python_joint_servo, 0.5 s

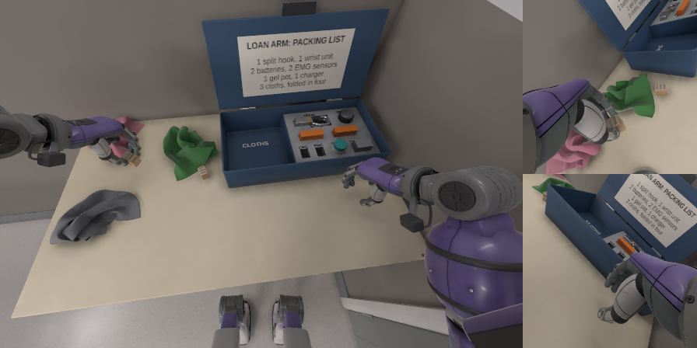R joints 11 22 15 138 40 -87 -14, 359 -235 843, 1 0 -100, 90 43 0, 38, tips 15 20 125, 24 74 125, 6 73 126, -10 40 66. L joints 86 89 -78 120 69 -38 18, 436 326 890, -1 0 -100, -93 37 0, 18, tips 15 -31 124, 24 -63 125, 7 -63 125, -10 -43 56. Torso joints 421. Base. Head 0 60. Camera 156 0 1285, 50 0 -87, 0 -100 0
right.servo_j([0.192, 0.382, 0.256, 2.413, 0.695, -1.523, -0.249])
right.gripper.move(0.038)
right.move_thumb(0.015, 0.020, 0.125)
right.move_index(0.024, 0.074, 0.125)
right.move_middle(0.006, 0.073, 0.126)
right.move_ring(-0.010, 0.040, 0.066)
left.servo_j([1.493, 1.554, -1.363, 2.102, 1.200, -0.661, 0.306])
left.gripper.move(0.018)
left.move_thumb(0.015, -0.031, 0.124)
left.move_index(0.024, -0.063, 0.125)
left.move_middle(0.007, -0.063, 0.125)
left.move_ring(-0.010, -0.043, 0.056)
torso.move(0.421)
base.move(0.000, 0.000, 0.000)
head.move(-0.001, 1.049)

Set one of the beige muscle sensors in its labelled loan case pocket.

right.servo_j([0.193, 0.382, 0.257, 2.413, 0.696, -1.525, -0.248])
right.move_ring(-0.010, 0.041, 0.065)
left.servo_j([1.642, 1.340, -1.438, 2.120, 1.176, -0.771, 0.311])
left.gripper.move(0.003)
left.move_thumb(0.016, -0.043, 0.120)
left.move_index(0.022, -0.057, 0.123)
left.move_middle(0.006, -0.057, 0.123)
